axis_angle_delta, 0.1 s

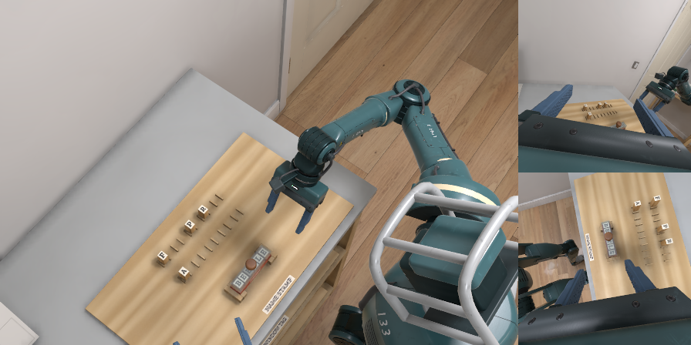R 370 -161 197, 13 43 -89, 96 -30 0, 70. L 412 167 314, 64 -76 -7, -75 -65 10, 110. Base. Camera 224 457 1628, 15 -44 -89, -94 -34 1

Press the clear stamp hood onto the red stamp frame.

done
